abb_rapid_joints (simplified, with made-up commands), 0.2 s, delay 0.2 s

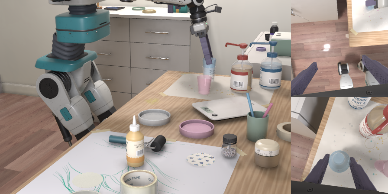R joints 91 8 -104 57 -92 68 -135, 642 -58 845, 26 3 -96, 10 -99 0, 57. L joints 118 34 -101 99 -66 91 -116, 439 138 1029, 0 0 -100, 0 -100 0, 128. Torso joints 324. Camera 950 -1863 1297, -30 90 -32, 95 31 -2
T_ROB_R: MoveAbsJ [91.0,8.4,-104.3,56.6,-92.2,67.5,-135.5], v10, fine, tool0;
T_ROB_R: g_MoveTo 57.4;
T_ROB_L: MoveAbsJ [118.0,34.0,-100.9,99.3,-66.5,91.5,-116.5], v10, fine, tool0;
T_ROB_L: g_MoveTo 128.0;
Set_torso [324.4];

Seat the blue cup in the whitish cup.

T_ROB_R: g_MoveTo 73.4;
